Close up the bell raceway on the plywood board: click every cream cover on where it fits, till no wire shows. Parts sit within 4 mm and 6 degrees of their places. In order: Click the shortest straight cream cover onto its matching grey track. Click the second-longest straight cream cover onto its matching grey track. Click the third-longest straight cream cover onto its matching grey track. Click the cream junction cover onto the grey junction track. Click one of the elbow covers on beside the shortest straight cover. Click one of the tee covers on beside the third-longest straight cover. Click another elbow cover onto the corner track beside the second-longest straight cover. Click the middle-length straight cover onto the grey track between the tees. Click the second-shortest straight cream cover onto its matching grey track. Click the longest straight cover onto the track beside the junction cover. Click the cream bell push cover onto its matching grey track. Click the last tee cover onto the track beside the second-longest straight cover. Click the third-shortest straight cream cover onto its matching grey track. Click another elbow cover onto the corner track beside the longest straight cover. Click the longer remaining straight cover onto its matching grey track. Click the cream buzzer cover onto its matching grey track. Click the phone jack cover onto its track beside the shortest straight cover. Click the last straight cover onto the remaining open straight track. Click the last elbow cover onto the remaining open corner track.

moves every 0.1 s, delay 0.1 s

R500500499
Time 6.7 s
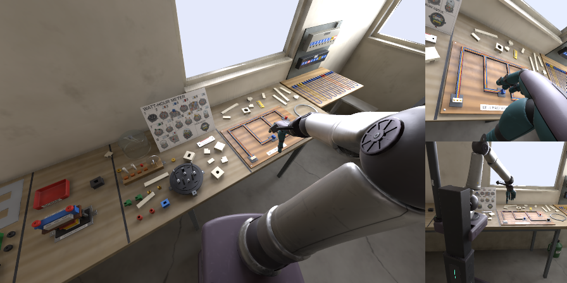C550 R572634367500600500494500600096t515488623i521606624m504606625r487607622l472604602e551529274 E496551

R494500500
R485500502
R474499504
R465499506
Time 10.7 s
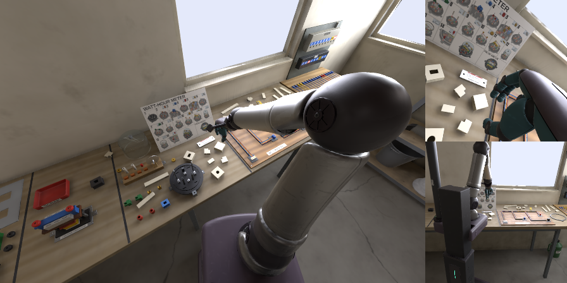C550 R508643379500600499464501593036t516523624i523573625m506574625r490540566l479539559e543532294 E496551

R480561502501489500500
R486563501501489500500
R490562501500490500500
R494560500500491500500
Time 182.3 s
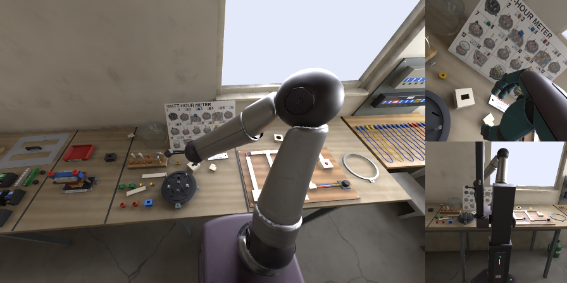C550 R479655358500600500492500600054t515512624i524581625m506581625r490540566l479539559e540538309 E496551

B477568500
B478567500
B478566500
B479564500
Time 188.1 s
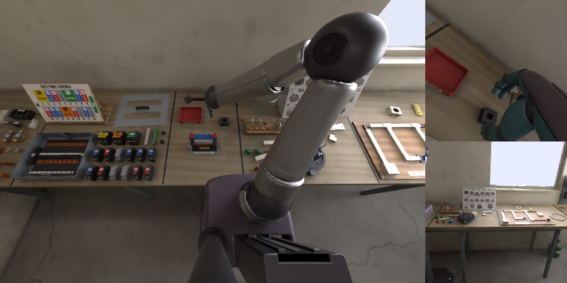C563 R500653380500600500500500600054t515512624i524581625m506581625r490540566l479539559e550537312 E500563

R543514559501502500500
R542522558501502500500
R540528556501502500500e522536534
R538535553
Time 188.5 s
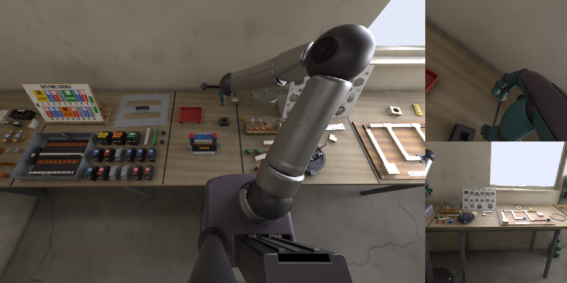C563 R515659401500600500503500600054t515512624i524581625m506581625r490540566l479539559e557545321 E500563

R537541550501502500500
R535544548501502500500
R533545546501502500500
R530541542501502500500
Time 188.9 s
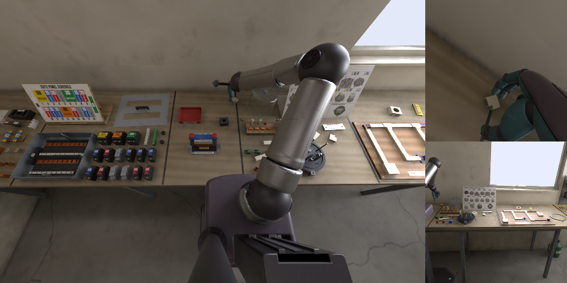C563 R528673419500600500505500600054t515512624i524581625m506581625r490540566l479539559e564560333 E500563

R526537537
R520531528
R514525520501501500500
R507515510
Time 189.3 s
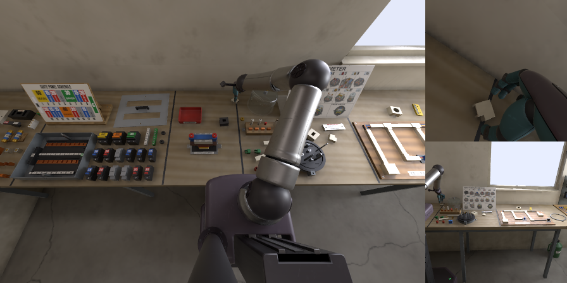C563 R537686431500600500506500600054t515512624i524581625m506581625r490540566l479539559e567576341 E500563

R503507504
R501501500
R501499499500500500500
hold
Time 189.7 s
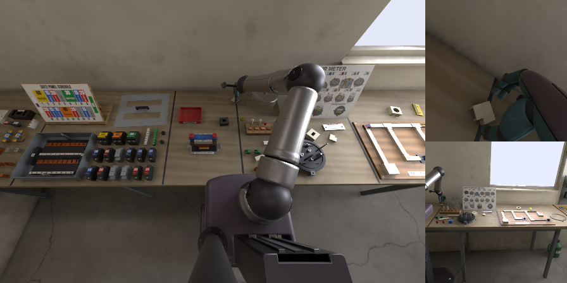C563 R538689433500600500507500600054t515512624i524581625m506581625r490540566l479539559e567580343 E500563

hold
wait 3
R499499499
hold
hold
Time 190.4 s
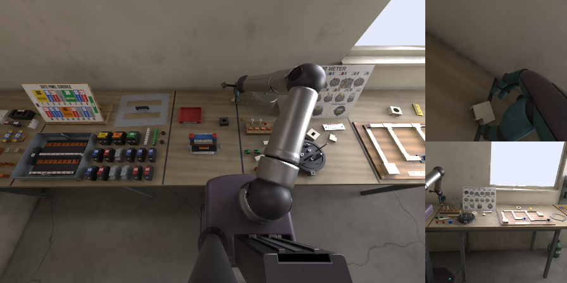C563 R538689433500600500507500600054t515512624i524581625m506581625r490540566l479539559e567580343 E500563

hold
R500508499t500505500i500495500m500495500
R499517499
R499521499t500505500i500495500m500495500
R499518499t500504500i500496500m500495500
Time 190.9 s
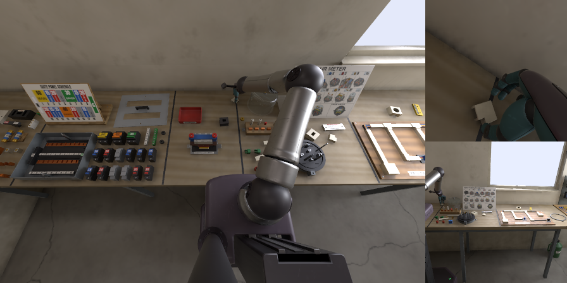C563 R538691433500600500507500600047t515515624i524577625m506578625r490540566l479539559e566582344 E500563

R500510499t500504500i500496500m500495500
Rt500504500i500496500m500495500
Rt500504500i500496500m500495500
Rt500504500i500496500m500495500
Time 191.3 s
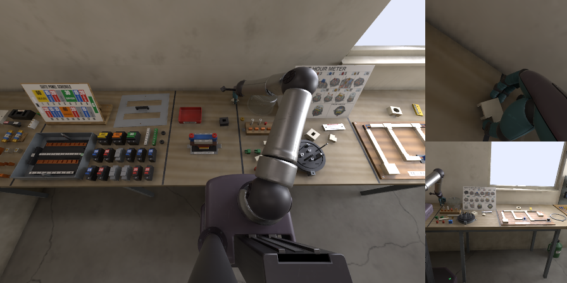C563 R537696433500600500507500600038t515520624i524573625m506572625r490540566l479539559e565585346 E500563

Rt500504500i500496500m500495500
Rt499500500i500496500m501500500
R500498499i500498500
R500496499t500509498i500498499m500496498r500500499
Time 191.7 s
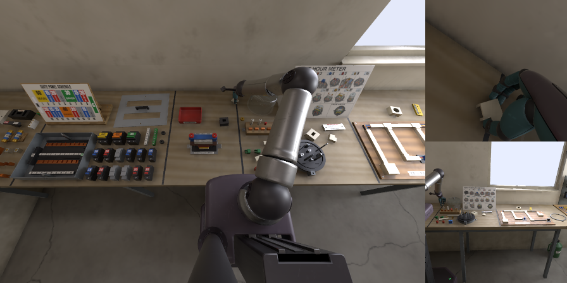C563 R537696433500600500507500600032t515522625i524569625m506569626r490540566l479539559e565585346 E500563

R499486497t502518496i499495499m499492498r500500497l501500497
R498475493
R494463484i499493499m500492498r500500497
R489455474i499492498r500500497l501500498
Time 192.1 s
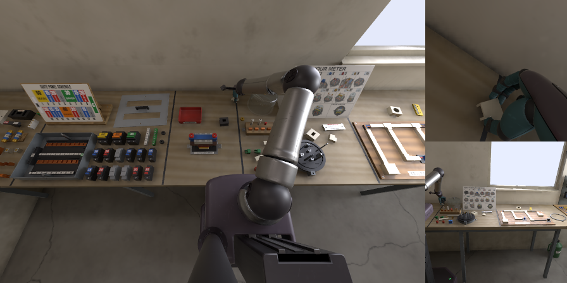C563 R537693432500600500507500600029t515525624i524569625m506568625r490540563l479539557e566582344 E500563

R485448465m500491497l500500498
R484444459t501516496i499491498r500500497l500500498
R483442457t501519495m500490496r500500497l500500498
R483442455t501521494i498490497m500489496l500501498
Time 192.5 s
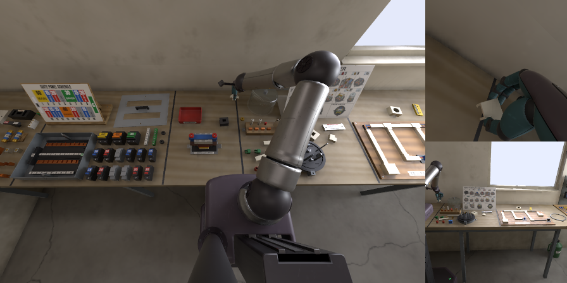C563 R533675422500600501507499600029t515525624i524568625m506568625r490540560l479539555e565565336 E500563

R488447450r500501498l500501498
R495453444l500501498
R505466438r500501499
R515478435
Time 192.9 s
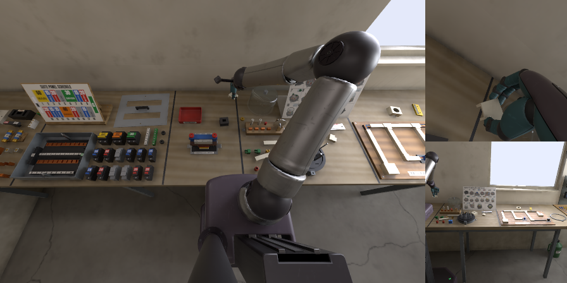C563 R528656406500600501507499600028t515525624i524568625m506568625r491540558l479540552e563547320 E500563

R520490439r499501499l500501499
R521496445
R518500455
R515500465r500501499
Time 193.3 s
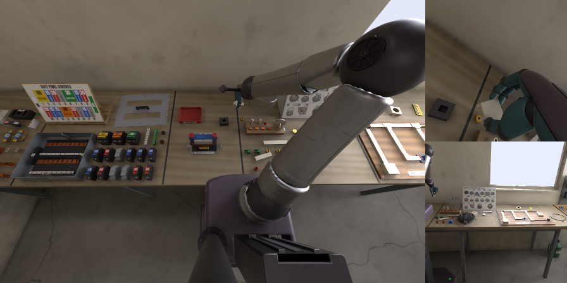C563 R534651385500600501507499600028t515525624i524568625m506568625r490541557l478541551e560535302 E500563

R509501478
R505500490
Re503500499
R501500499
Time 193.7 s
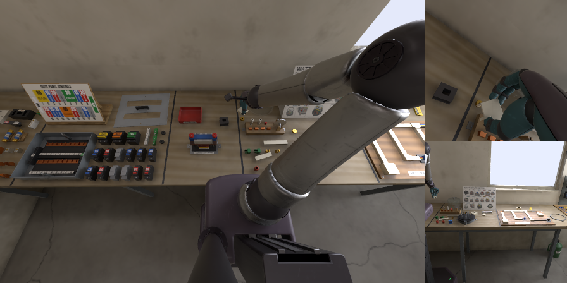C563 R537651376500600500507500600028t515525624i524568625m506568625r490542556l478542551e558531295 E500563

hold
hold
B499499500
B497496500
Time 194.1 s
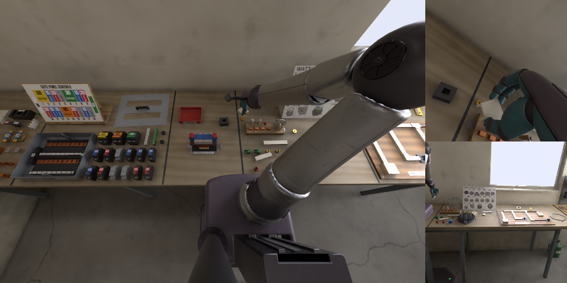C563 R537651376500600500507500600028t515525624i524568625m506568625r490542556l478542551e559532295 E500563

B492489500
B486482500
B480474500
B475468500
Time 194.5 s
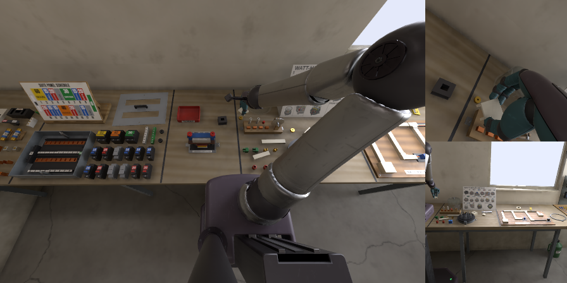C563 R538651375500600500507500600028t515525624i524568625m506568625r490542556l478542551e560531294 E500563

B471462500
B467457500
B463453501
B461450501
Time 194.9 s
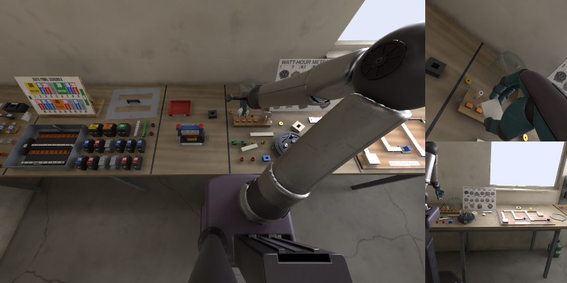C563 R538651376500600500507500600028t515525624i524568625m506568625r490542556l478542551e560531295 E500563

B460448500
B459446500
B458446500
B459447500
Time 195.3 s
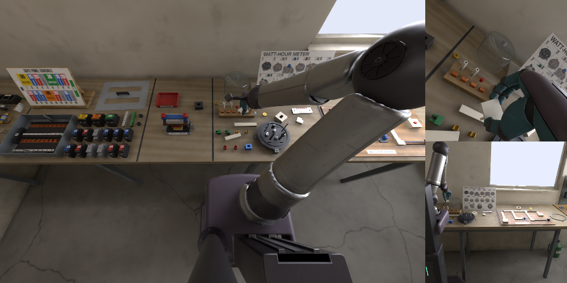C563 R537651376500600500507500600028t515525624i524568625m506568625r490542556l478542551e559532295 E500563

B461450500
B463453500
B466456500
B470461501
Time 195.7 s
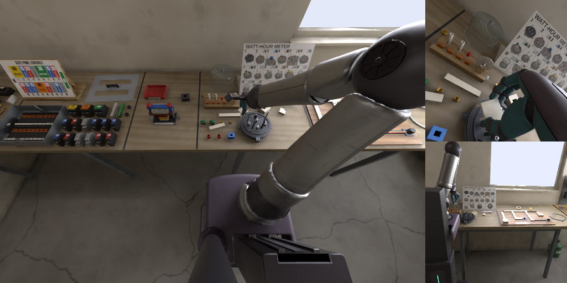C563 R537651376500600500507500600028t515525624i524568625m506568625r490542556l478542551e559532295 E500563

B475467501
B480473500
B485480500
B490488500
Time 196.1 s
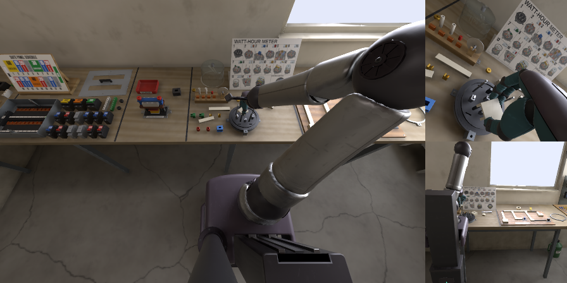C562 R537651376500600500507500600028t515525624i524568625m506568625r490542556l478542551e559532296 E500563

B496495500
B502496500
B508492500
B514486500
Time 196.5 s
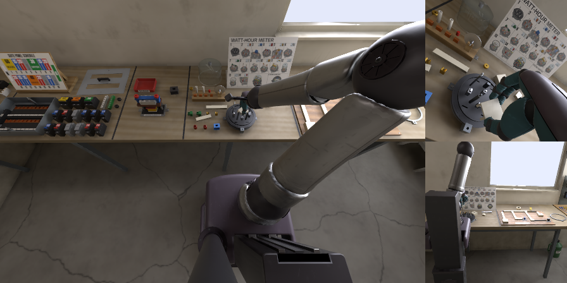C562 R538651376500600500507500600028t515525624i524568625m506568625r490542556l478542551e559532296 E500563

B521479500
B526473500
B531468500
B535465500
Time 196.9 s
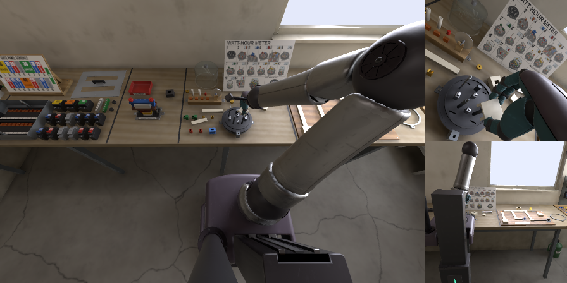C562 R538651376500600500507500600028t515525624i524568625m506568625r490542556l478542551e560532296 E500563

B540461500
B543457500
B546454501
B547453501
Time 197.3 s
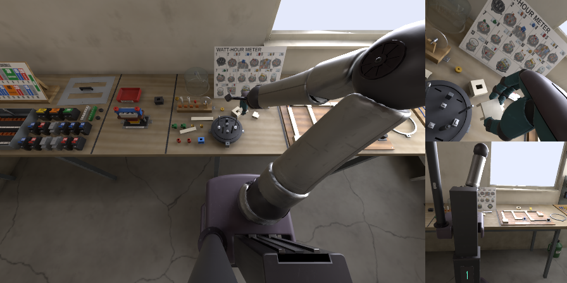C562 R538651376500600500507500600028t515525624i524568625m506568625r490542556l478542551e560532295 E500563

B548452500
B549451500
B548452500
B547453500
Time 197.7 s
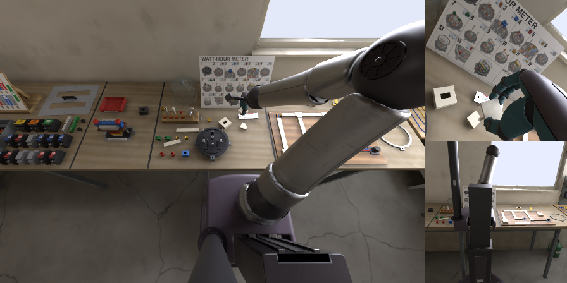C563 R537651376500600500507500600028t515525624i524568625m506568625r490542556l478542551e559532295 E500563

B545455500
B542458501
B538462501
B534466500
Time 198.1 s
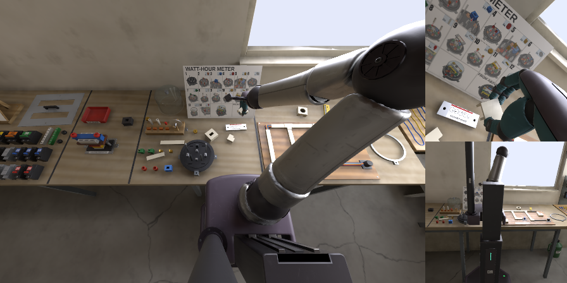C563 R537651376500600500507500600028t515525624i524568625m506568625r490542556l478542551e559532295 E500563

B530470500
B525475500
B519481500
B512488500
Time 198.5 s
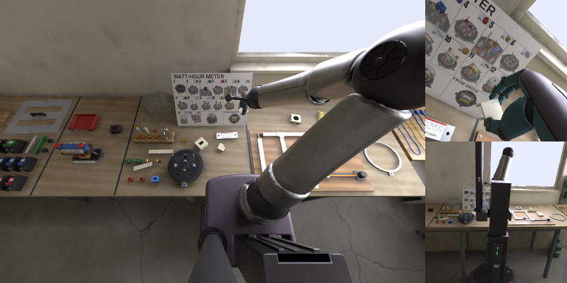C563 R537651376500600500507500600028t515525624i524568625m506568625r490542556l478542551e559532294 E500563

B506494500
hold
hold
Rt500520494i499490497r500501500
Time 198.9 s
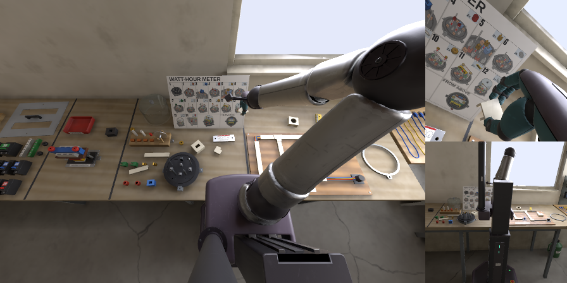C563 R537651376500600500507500600028t515525624i524568625m506568625r490542556l478542551e559531295 E500563

hold
hold
hold
hold
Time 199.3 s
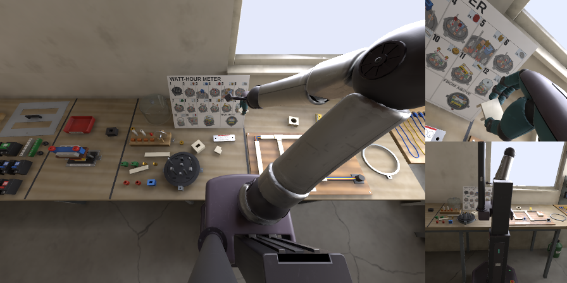C563 R537651376500600500507500600028t514525624i524567625m506568625r490543556l478542551e559532295 E500563

Rt503520495e495499500
Re487497500
Re480495500
Re477495500
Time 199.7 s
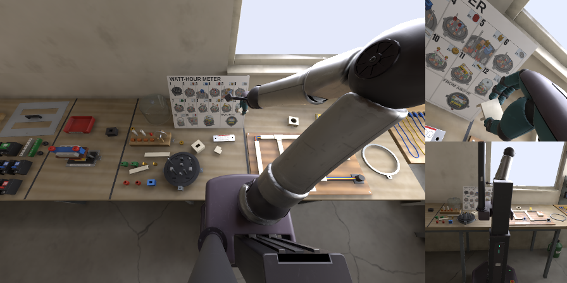C563 R537651376500600500507500600028t515525624i524567625m506567625r490543556l478542551e557531295 E500563

Re477496500
Re478497499
Re479497500
Re481498500
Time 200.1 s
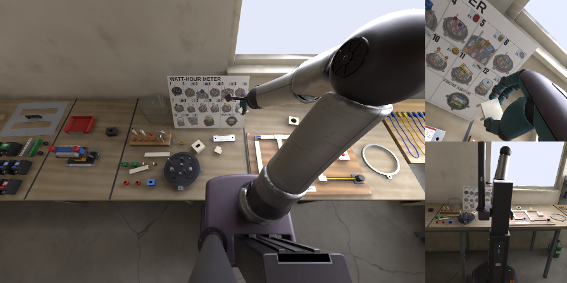C563 R537651376500600500507500600028t515525624i524567625m506567625r490543556l478542551e550530295 E500563

R505499497500498500500e485498498
R514499491499493500500e496498494
R527500483498487500500e509498490
R540500476497481500500e517498487
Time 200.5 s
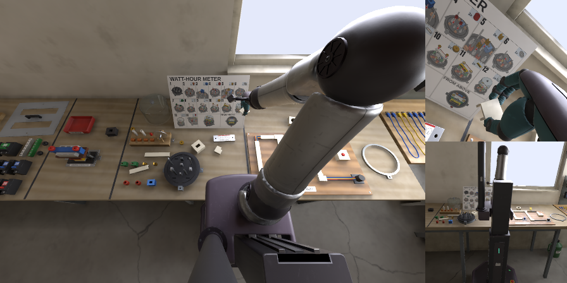C563 R540651375500600499502501600028t515525624i524567625m506567625r490543556l478542551e545529294 E500563

R547508472496476500500
R547524471495471499500
R540543475495469499500
R528558483495468498500
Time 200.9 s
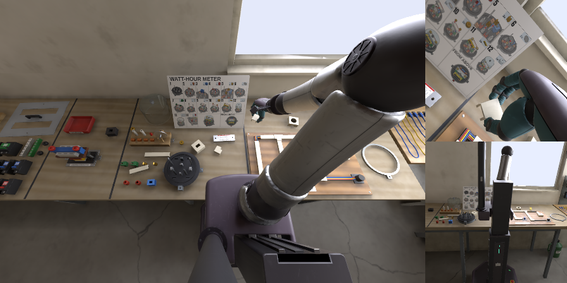C562 R555656366502600495472506596028t515525624i524567625m506567625r490543556l478542551e553529293 E500563

R517563490496470498500
R508561494496472498500
R504552496497477498500
R501542498498483498500
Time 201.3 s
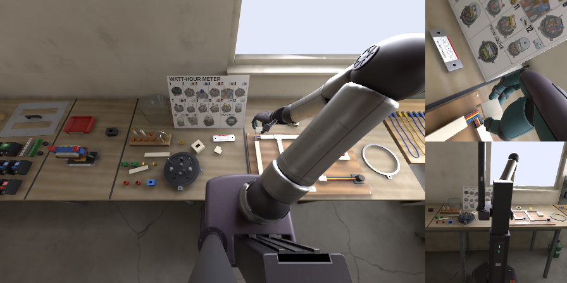C563 R561677362507599491440512579028t515525624i524567625m506567625r490543556l478542551e571542307 E500563

R500529498499488499500
R500516499
R500506499
hold
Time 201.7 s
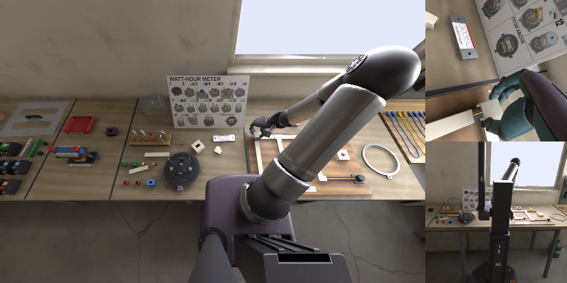C563 R562687361509599490430513570028t515525624i524567625m506567625r490543556l478542551e578551315 E500563

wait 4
R499499499
hold
hold
Ri498490497
hold
hold
R500505500
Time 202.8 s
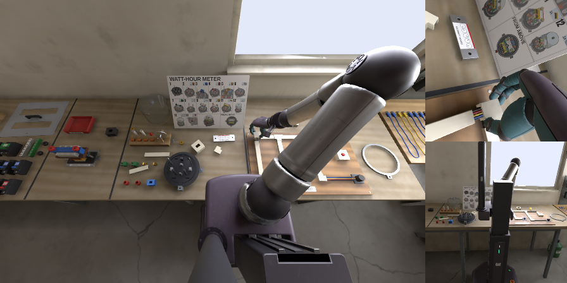C563 R561687361509599490430513570028t515524624i524567625m506567625r490543556l478542551e579551315 E500563

R499510500e505509507
R500512500
R500509499
R501505497
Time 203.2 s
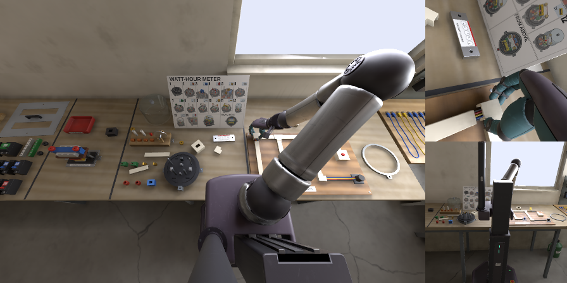C563 R561691361509599490430514570028t515524624i524567625m506567625r490543556l478542551e580553317 E500563

R502502496
R503500496
R503500496
R503501496503499502500
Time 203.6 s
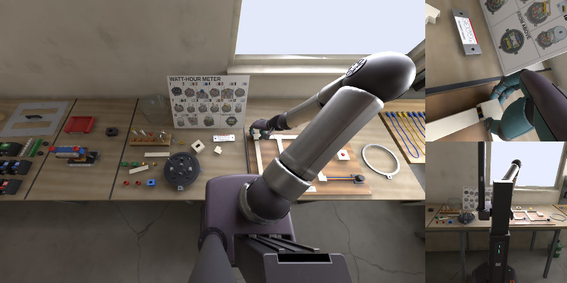C563 R562691361509599490430513570028t515524624i524567625m506567625r490543556l478542551e582555317 E500563

R502501496506500505500
R502502497507500507500
R501503498506500507500
R500506499505500505500
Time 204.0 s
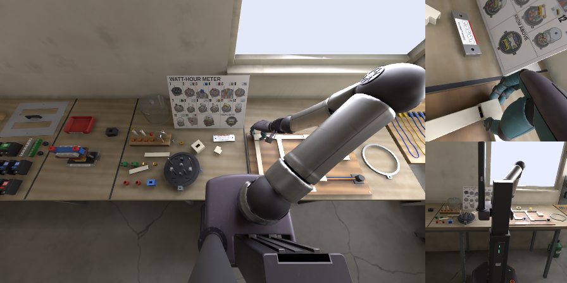C563 R563692360504600496429505571028t515524624i524567625m506567625r490543556l478542551e589557312 E500563

R500508500504500503500
R500506499
R500504499
hold
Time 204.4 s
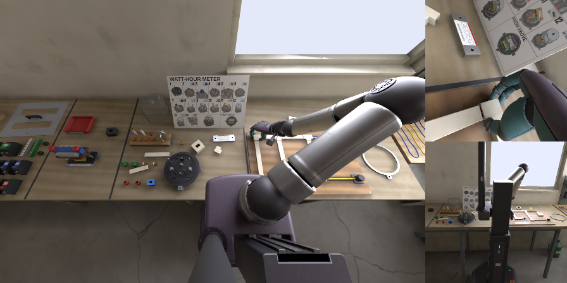C562 R562694361500600501429499571028t515524624i524567625m506567625r490543556l478542551e596562309 E500563

hold
R500504499t503526492i498488497m500488495
R500505499t505541482i497480493m500481491l500500501
R500507499t506547477i497476491m499477489
R500510499t506548476i497475491m499476489
R500512499t506548475i497477491l501500500
R500513500
